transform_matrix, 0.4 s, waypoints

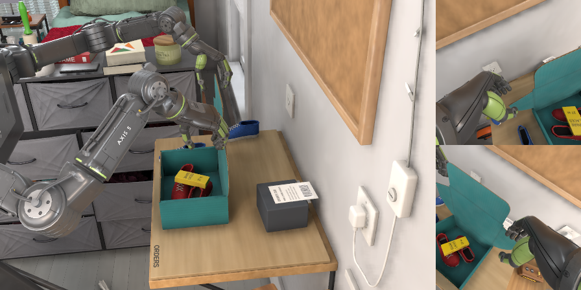R 599 -157 284, 2 24 -97, 97 21 7, 40, tips 15 19 124, 21 75 126, 4 74 125, -12 75 122, -28 77 110. L 652 179 275, 1 -32 -95, -100 -1 0, 41, tips 15 -19 124, 21 -75 125, 4 -74 125, -12 -75 121, -27 -77 109. Base. Camera 570 -1110 836, 6 86 -51, 100 -9 -4
right matrix: -0.224 0.974 0.019 0.599 0.947 0.213 0.239 -0.157 0.229 0.072 -0.971 0.284; gripper: 0.040; thumb: 0.015 0.019 0.124; index: 0.021 0.075 0.126; middle: 0.004 0.074 0.125; ring: -0.012 0.075 0.122; little: -0.028 0.077 0.110
left matrix: 0.004 -1.000 0.006 0.652 -0.948 -0.006 -0.317 0.179 0.317 -0.005 -0.948 0.275; gripper: 0.041; thumb: 0.015 -0.019 0.124; index: 0.021 -0.075 0.125; middle: 0.004 -0.074 0.125; ring: -0.012 -0.075 0.121; little: -0.027 -0.077 0.109
base: 0.000 0.000 0.000

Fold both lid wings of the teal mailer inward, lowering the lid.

right matrix: -0.017 1.000 0.010 0.649 0.952 0.013 0.305 -0.179 0.305 0.014 -0.952 0.282; middle: 0.004 0.075 0.125
left matrix: 0.005 -1.000 0.006 0.652 -0.948 -0.006 -0.317 0.179 0.317 -0.004 -0.948 0.275; thumb: 0.015 -0.018 0.124; index: 0.021 -0.076 0.125; ring: -0.012 -0.076 0.121
